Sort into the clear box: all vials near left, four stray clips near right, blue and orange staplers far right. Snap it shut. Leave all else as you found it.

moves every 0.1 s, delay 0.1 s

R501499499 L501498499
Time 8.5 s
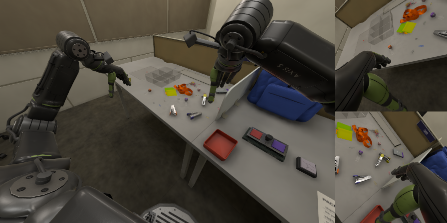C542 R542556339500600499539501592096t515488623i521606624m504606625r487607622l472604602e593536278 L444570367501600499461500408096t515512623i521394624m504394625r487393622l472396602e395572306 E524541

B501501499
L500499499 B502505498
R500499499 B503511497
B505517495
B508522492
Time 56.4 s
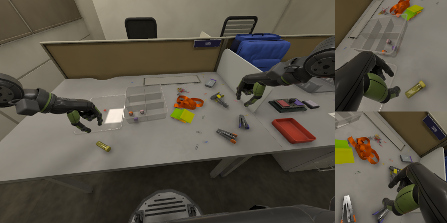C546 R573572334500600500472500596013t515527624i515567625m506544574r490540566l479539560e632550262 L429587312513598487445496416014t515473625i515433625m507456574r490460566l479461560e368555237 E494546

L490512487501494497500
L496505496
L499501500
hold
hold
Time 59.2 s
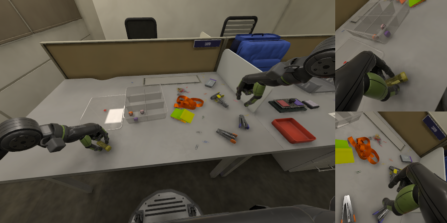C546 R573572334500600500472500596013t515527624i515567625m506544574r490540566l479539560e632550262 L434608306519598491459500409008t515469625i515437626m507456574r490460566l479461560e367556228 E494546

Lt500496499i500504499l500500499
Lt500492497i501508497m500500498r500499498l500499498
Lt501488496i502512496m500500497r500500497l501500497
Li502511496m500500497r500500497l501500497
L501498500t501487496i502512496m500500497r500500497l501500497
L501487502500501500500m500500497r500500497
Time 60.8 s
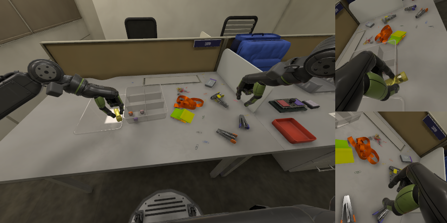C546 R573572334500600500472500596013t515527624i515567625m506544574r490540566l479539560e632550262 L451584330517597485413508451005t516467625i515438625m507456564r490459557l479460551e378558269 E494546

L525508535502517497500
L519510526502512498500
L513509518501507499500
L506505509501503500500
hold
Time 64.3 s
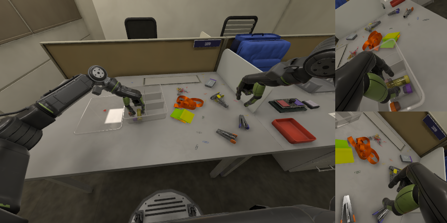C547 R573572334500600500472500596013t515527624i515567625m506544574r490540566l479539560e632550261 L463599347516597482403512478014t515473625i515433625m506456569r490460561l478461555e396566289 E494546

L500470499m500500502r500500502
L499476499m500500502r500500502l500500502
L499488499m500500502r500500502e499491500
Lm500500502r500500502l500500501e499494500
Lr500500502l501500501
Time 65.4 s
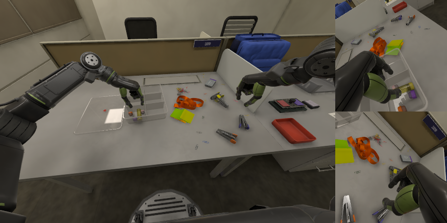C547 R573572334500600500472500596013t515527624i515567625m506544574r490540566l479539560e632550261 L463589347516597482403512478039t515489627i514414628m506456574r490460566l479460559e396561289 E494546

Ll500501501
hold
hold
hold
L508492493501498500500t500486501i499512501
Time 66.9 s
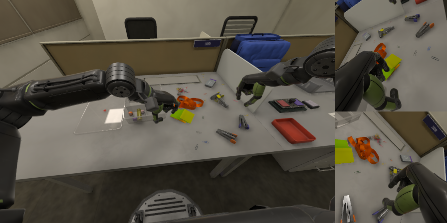C546 R573572334500600500472500596013t515527624i515567625m506544574r490540566l479539560e632550262 L503584321509600498425505434026t516481607i516424609m506456574r490460566l479461560e405546295 E494546

L546512468501480504500i501504500m500500501r500500501l501500501e570482522
L537520475501484503500t500498500i500502500e562491515
L527525481501488503500e552500509
L518524487500492502500t500501500
L512519491500495501500t500499499i500503499m500500499r500500499l500500499
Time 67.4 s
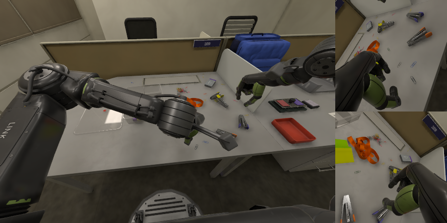C546 R572572334500600500472500596013t515527624i515567625m506544574r490540566l479539560e631550262 L526594306501600502450502413018t517476606i517430608m506456575r490460567l479461560e440540306 E494546

L505510496t500501500i500501500
L501503498t500498499i500502499
Lt500499500i500499500l500500501
Lm500500501l500500501
L500501500t500500501i500499501
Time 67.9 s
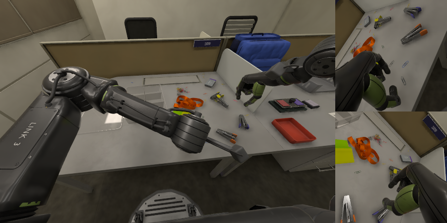C546 R572572334500600500472500596013t515527624i515567625m506544574r490540566l479539560e631550262 L529598305501600502453502412017t517475606i517431607m506456574r490460566l479461559e443542307 E494546

L503510502
L505519503e506522503
L505525503500499500500e505536504
Re500501499 L503527502e503543501
L502523500500500499500e502540499
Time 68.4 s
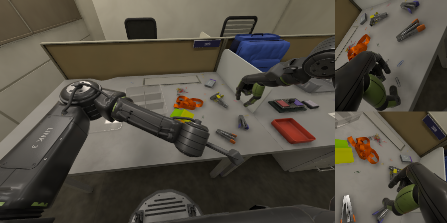C546 R572572334500600500472500596013t515527624i515567625m506544574r490540566l479539560e631550262 L531609306500600501453501411017t517475607i517431608m506456575r490460566l479461560e445556308 E494546

L500516499e500531498
L499506500e501516498
hold
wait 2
Lt500495500i500505500
hold
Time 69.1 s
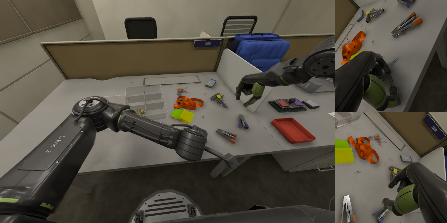C546 R572572334500600500472500596013t515527624i515567625m506544574r490540566l479539560e631550262 L531613306501600501453502412017t517475606i517431607m506456575r490460566l479461560e445564308 E494546

hold
L499501499t501498500i501505500
Lt500501500i500502500m500500499l500500499
Lt501498499i501504499m500500497r500500497l500500497
Ll501500497
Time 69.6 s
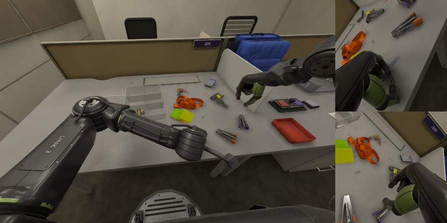C546 R572572334500600500472500596013t515527624i515567625m506544574r490540566l479539560e631550262 L531613306501600501453502412012t517473606i518435608m506456574r490460566l478461559e445564307 E494546

Lt501496499i501504499m500500497r500500497
Lt500497499m500500497r500500497l501499498
hold
Lm500500497r500500497l500500498
L499499499m500500497r500499497l500500498
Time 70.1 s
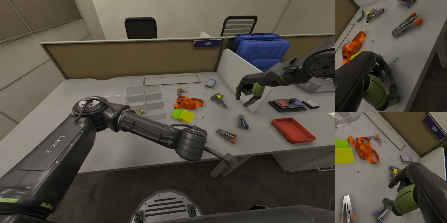C546 R573572334500600500472500596013t515527624i515567625m506544574r490540566l479539560e632550262 L531613306501600501453502412012t518472606i518435608m506456569r490460561l479460555e445564307 E494546

L499496499
L499492499i500505498m500500497l500499498
L499489499
L499484500i500504499m500499499r500499499
L497476501t500498499i501503499m500500501r500499500l500500501
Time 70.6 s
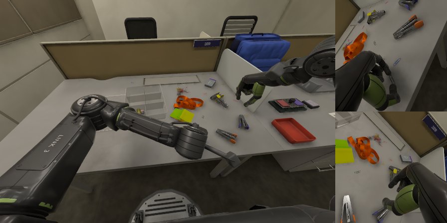C546 R572572334500600500472500596013t515527624i515567625m506544574r490540566l479539560e631550262 L531609306501600501453502412012t518472607i517435608m506456565r490459558l478459553e445562308 E494546

L495466503m500500502r500500501
L493457506501501500500r500500502
L485456514502502499500i500503498m500500502l501501501
L474461525502502499500e467479497
L464471534502503499500
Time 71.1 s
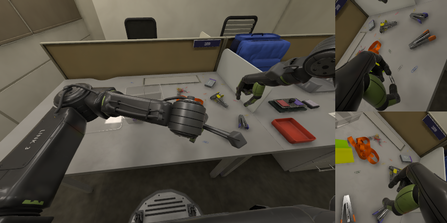C546 R572572334500600500472500596013t515527624i515567625m506544574r490540566l479539560e631550262 L524588313502600503451504413012t518472607i517435608m506456568r490458560l479460554e436551307 E494546

L459483539503503498500
L457493541503503498500
L457498543503504498500
L457501542503504498500t499498499i501504499
L457505541503503498500m500500499
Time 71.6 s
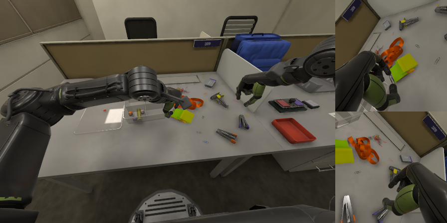C547 R573572334500600500472500596013t515527624i515567625m506544574r490540566l479539560e632550262 L502584335506600508446510417012t518472607i517435608m506456568r490458560l479460554e411555299 E494546

L461509538502502498500t499497498i501504498r500500499l500499499e472510484
L468515532502502499500i501505497m500500498e477509486
L476517523502502499500m500500498r499499498l500499498e486512490
L482517516i501505498e491511493
L489511510m500499498e494508495
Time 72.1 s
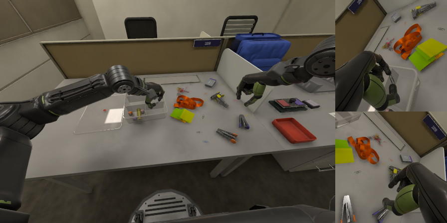C547 R573572334500600500472500596013t515527624i515567625m506544574r490540566l479539560e632551262 L487591350508599511443513419012t517472607i518435608m506456566r490458558l479459553e401560293 E494546

Lt500498499i500504499m500499500e498506498
Lm500500501r500500501l500500501
hold
L499499499t500499499m500501501r500501501l501501501
L499506499m500500501r500501501l501501501
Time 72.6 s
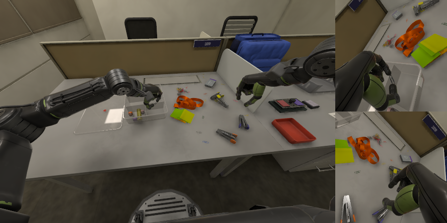C547 R573572334500600500472500596013t515527624i515567625m506544574r490540566l479539560e632550262 L485594352508599511443514419012t517472607i517435608m506456566r490458559l478459553e399562292 E494546

L499519498m500500502
L499526498r500500501l500500501
L499524499
L499517499
hold
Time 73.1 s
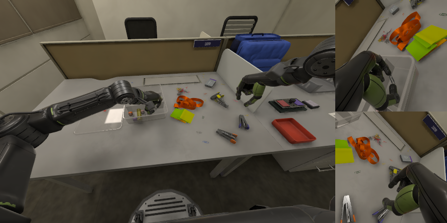C547 R573572334500600500472500596013t515527624i515567625m506544574r490540566l479539560e632550262 L484605352508599511443514419012t517472607i517435608m506456568r490459560l478460555e399568291 E494546

hold
hold
Li501502499
Lt500500501i500501500
Lt500502500i500498500
Lt499505500i499495500
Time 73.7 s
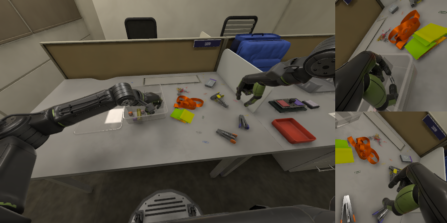C547 R573572334500600500472500596013t515527624i515567625m506544574r490540566l479539560e632550262 L484605352508599511443514419012t517472607i518435608m506456568r490459560l478460555e399568291 E494546

Lt499503500m500500501r500500501l500500501
Lt500502500m500500503r500501503l500500502
Lm500500505r500502503
Li500500499r500501503l500500502
L499492499m500500503r500500502
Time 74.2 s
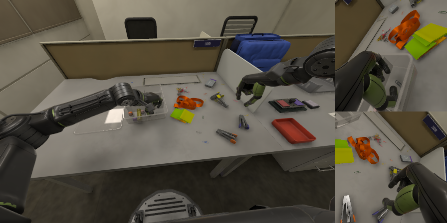C547 R573572334500600500472500596013t515527624i515567625m506544574r490540566l479539560e632550262 L484605352508599511443514419018t517476607i517430608m506456571r490460563l478460556e399568291 E494546

L499478499r500500502l500500502e499486502
L502463498500503500500r500500502l501500501e502478505
L506453495500508500500e504474506
L519458485499514501500l501501501
L537472473498522502500
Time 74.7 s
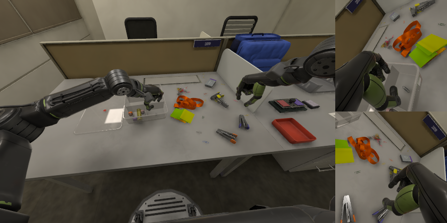C547 R573572334500600500472500596013t515527624i515567625m506544574r490540566l479539560e632550262 L486591351508599511439514422018t517476607i517430607m506456574r490460566l478460558e400560292 E494546

L549487466498528502500
L551494465498530502500
L549498466499531503500
L547500467499532503500
L548503466499532503500
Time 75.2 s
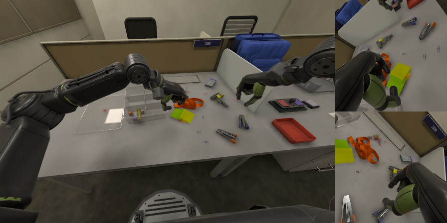C547 R573572334500600500472500596013t515527624i515567625m506544574r490540566l479539560e632550262 L511584335507600504408508461018t517476607i517430607m506456574r490460566l479461559e415556301 E494546

L550507465499531503500
L546514468500528502500
L537523474500523502500
L527527480500517501500e529513501
L518525486500511500500e519508500
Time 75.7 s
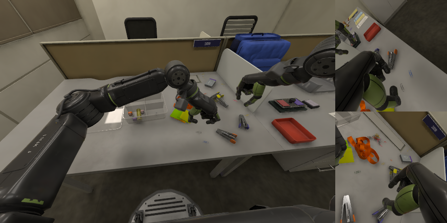C547 R572572334500600500472500596013t515527624i515567625m506544574r490540566l479539560e631550262 L535590318502600500401502514018t517476607i517430607m506456574r490460566l479461559e440561307 E494546

L509516492501506500500e511503500
L503507497e505500500
hold
hold
hold
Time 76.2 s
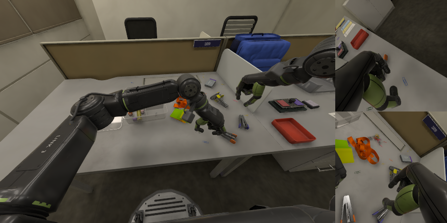C547 R572572334500600500472500596013t515527624i515567625m506544574r490540566l479539560e631550262 L541599315501600500403501525018t517476607i517430607m506456574r490460566l479461559e445563307 E494546

L500510496e499500500
L502521493499499500500e499500500
L502526493e501504500
L501526496
L500522497
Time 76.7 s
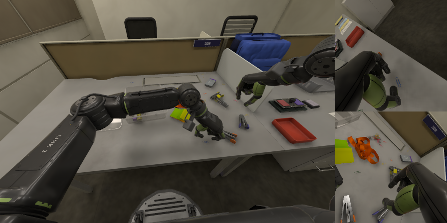C547 R572572334500600500472500596013t515527624i515567625m506544574r490540566l479539560e631550262 L542607312501600499403501524018t517476607i517430607m506456574r490460566l479461559e445563307 E494546

L499515499
L499507499
hold
hold
L500498499t500499500
L500496499501499501500
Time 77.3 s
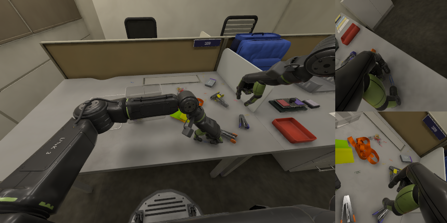C547 R572571334500600500472500596013t515527624i515567625m506544574r490540566l479539560e631550262 L542613312501600499403501524018t517476607i517430607m506456574r490460566l479461559e445567307 E494546

L500496500
L499498500
L499502500
L499504500
L499503499
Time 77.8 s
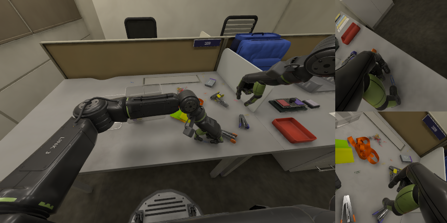C547 R572571334500600500472500596013t515527624i515567625m506544574r490540566l479539560e631550262 L542612312500600500403500523017t517475607i517430607m506456574r490460566l479461559e445566307 E494546

hold
Li500500501
Lt500501500
Lt500496500i500504501
hold
Li501504501
Lt501497500i501504501
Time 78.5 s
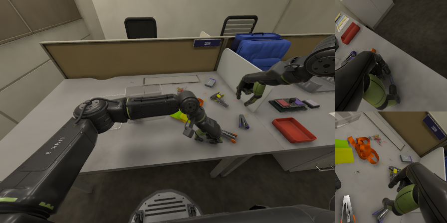C546 R572571334500600500472500596013t515527624i515567625m506544574r490540566l479539560e631550262 L542613312501600500403500523012t517472606i518434607m506456574r490460566l479461559e445566307 E494546

Li501504500
Li500504500
Lt500498500
Lt500497500
Lt500499500
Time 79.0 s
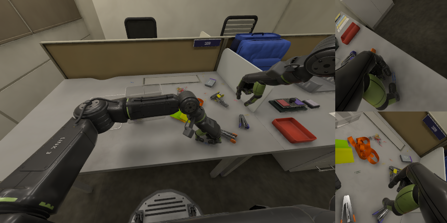C546 R572571334500600500472500596013t515527624i515567625m506544574r490540566l479539560e631550262 L542613312501600500403500523006t518469606i518439607m506456574r490460566l479461559e445566307 E494546

Lt500498499i500503499m500500498r500500498l500500498
L499501500t500498499m500500497r500500497
Li500504499m500500497l501500497
Lt500498500m500500497r500500497
Lm500500497r500500497l501499498
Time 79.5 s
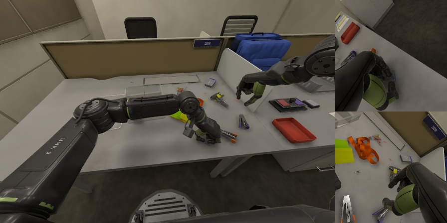C547 R572571334500600500472500596013t515527624i515567625m506544574r490540566l479539560e631550262 L542613312500600500403500523002t518466605i519442606m506456571r490460563l479461557e445567307 E494546

Li500500501m500500497l500500498
Lt500502501i499497502r500499498l500499498
Lm500500501r500499500l500500501
L499498499m500500502r500499501
L499490499t500503501i499495502r500500502
L499480500t500507502i499492501m500501503r500500503l500500502
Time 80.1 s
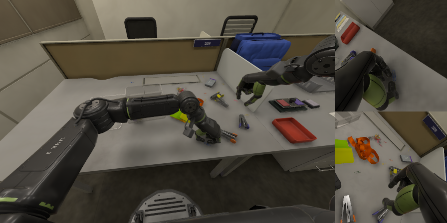C547 R572571334500600500472500596013t515527624i515567625m506544574r490540566l479539560e631550262 L542612312500600500403500523004t517467606i518441607m506456569r490459562l479460556e445566307 E494546

L498473502t500508501i499491500m500500505r500500504e500480502
L496472504r500500502l500500502e498473502
L496476505r500500502e498478501
L496482504l500500501e501487501
L497490502e500495500
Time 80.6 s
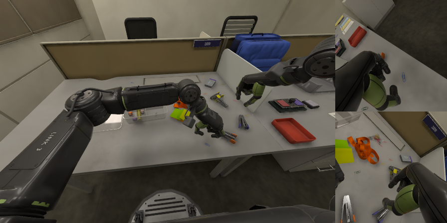C547 R572572334500600500472500596013t515527624i515567625m506544574r490540566l479539560e631550262 L541602314500600500403500523017t517475607i517431608m506456574r490460565l478460558e444558308 E494546

Ll500501501e501500500
L500498500500501500500
hold
hold
Ll501500500
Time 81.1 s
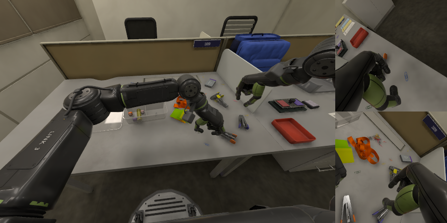C547 R572572334500600500472500596013t515527624i515567625m506544574r490540566l479539560e631550262 L541599315500600500403500524017t517475607i517431608m506456574r490460566l478461559e444557308 E494546

hold
L501505494500505500500
L504513487500513500500
L505521486500518500500
L504527489500518500500
L502525493500513500500e512515498
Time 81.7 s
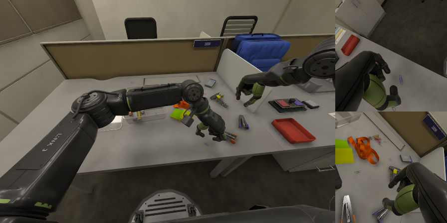C547 R572572334500600500472500596013t515527624i515567625m506544574r490540566l479539560e631550262 L543606310500600500409500542017t517475607i517431608m506456574r490460566l479461559e449564307 E494546

L500519497
L499511499
L499504499500500499500
hold
L499501499500500500500
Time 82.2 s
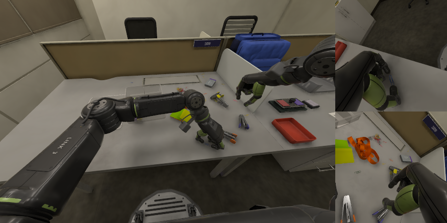C546 R572572334500600500472500596013t515527624i515567625m506544574r490540566l479539560e631550262 L543613309500600500413500550017t517475607i517431607m506456574r490460566l479461559e450566307 E494546

Lt500499500i500500501
Lt500495500i500504501
hold
L499501500i500505501
Li500505500
Lt500501499i500501499
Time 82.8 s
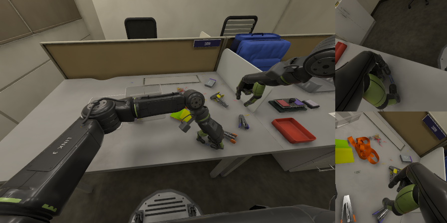C546 R572572334500600500472500596013t515527624i515567625m506544574r490540566l479539560e631550262 L543613309501600500413501550012t517472607i517434608m507456574r490460566l479461559e450566307 E494546

Lt500498498i501503498m500500497r500500497l500500498
hold
Lt500497499i500504499m500500497r500500497l501500497
Lm500500497r500500497
Lm500500497r500500497l501500498
Lm500500497r500500497l500500498
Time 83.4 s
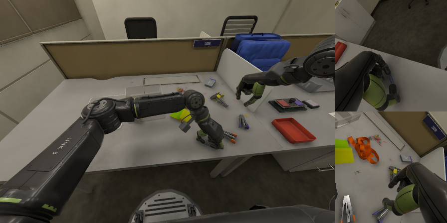C546 R572572334500600500472500596013t515527624i515567625m506544574r490540566l479539560e631550262 L543613309501600500413500550012t518472606i517434607m507456570r490460562l479461556e450566307 E494546

L499498500
L499494500m500500497r500499498l500499498
L499491499
L499490499
L498483500i501504499m500499498r499499498l500499499
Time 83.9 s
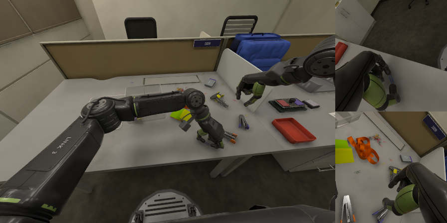C547 R572572334500600500472500596013t515527624i515567625m506544574r490540566l479539560e631550262 L543611309500600500413500550012t518472606i517435608m507456566r491459559l479460553e450565307 E494546

L496473501e498477502
Re500497498 L493462504e495466502
Re500499498 L489453507499499499500e492461501
L479455514499497498500e483467500
L465463525499497498500e471479498
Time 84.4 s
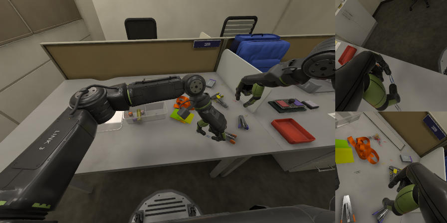C547 R572573334500600500472500596013t515527624i515567625m506544574r490540566l479539560e631550262 L539593312502600499413502549012t518472606i518435608m507455564r490458557l479459552e445550308 E494546

L454476533498497497500
L449487537498496497500
L448495539498496497500
L448499539498496497500
L448502539498496497500
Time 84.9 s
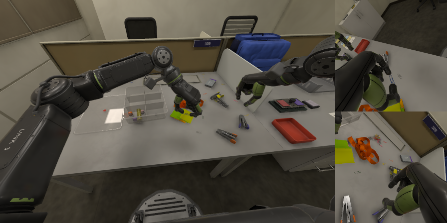C547 R572572334500600500472500596013t515527624i515567625m506544574r490540566l479539560e632550262 L517584328507600497410508543012t518472606i518435608m507455564r490458557l479459552e430550306 E494546

L449504537499496497500
L454508534499497498500
L461515529499498499500
L471518521500498499500
L479517514
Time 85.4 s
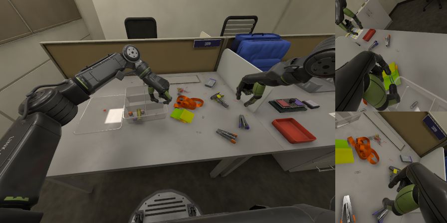C547 R573572334500600500472500596013t515527624i515567625m506544574r490540566l479539560e632550261 L490589349513599495408514536012t518472606i518435608m507455564r490458557l479459552e420557303 E494546

L488511508500500500500
L495505503
hold
hold
hold
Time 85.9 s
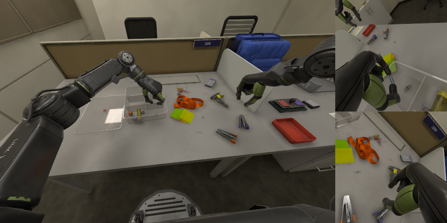C547 R573572334500600500472500596013t515527624i515567625m506544574r490540566l479539560e632550261 L485594352513599495408514536012t518472606i518435608m507455564r490458557l479459552e420559303 E494546

hold
L500513498e498503499
L500526498
L500528498500499500500
L500522499
L499512499
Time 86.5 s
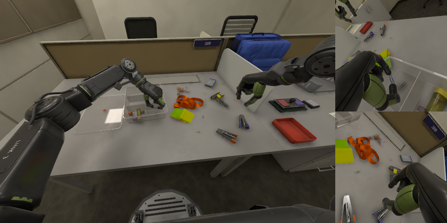C547 R573572334500600500472500596013t515527624i515567625m506544574r490540566l479539560e632550262 L486603352513599495407514535012t518472606i518435608m507455564r490458557l478459552e420563303 E494546

L499504499
hold
hold
hold
Rt500496501i499506501
Rt500484503i499518502
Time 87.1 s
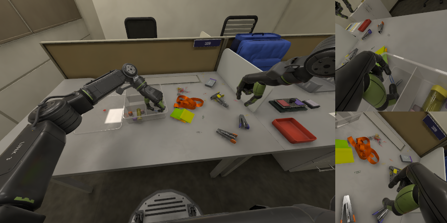C547 R573572334500600500472500596014t515527624i515567625m506544574r490540566l479539560e632550262 L486606352513599495407514535012t518472606i518435608m507455564r490458557l478459552e420564303 E494546

Rt500471501i500530500
Rt501467498i501531497 Lt500498499i500505497r500499500
Rt501476496
hold
Ri500503499
